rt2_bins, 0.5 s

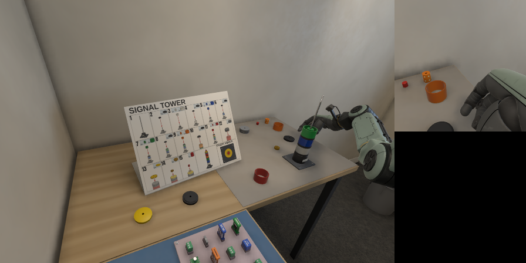R 565 -376 53, 42 42 -80, 70 -72 -1, 33, tips 20 21 136, 20 94 144, 8 53 89, -13 48 79. Base. Camera 68 477 515, 77 -41 -50, -45 -89 4

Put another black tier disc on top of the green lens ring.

0 132 127 124 128 128 127 180 128 129 129 128 127 127 128 128 127 128 128 128 128 128 128
